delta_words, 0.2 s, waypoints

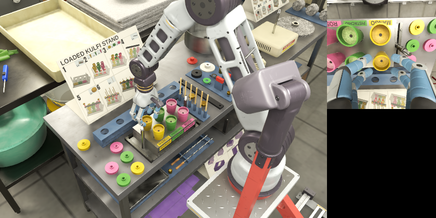R -63 867 836, 0 100 -1, -71 0 -70, 43, tips 19 -29 147, 18 30 146, -18 30 146, -18 -30 146. Camera 992, 0 70 71, 100 0 0

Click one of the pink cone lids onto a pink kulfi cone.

R left 5 up 43 near 5 open 2t500498500i500500500m500502500r500498500
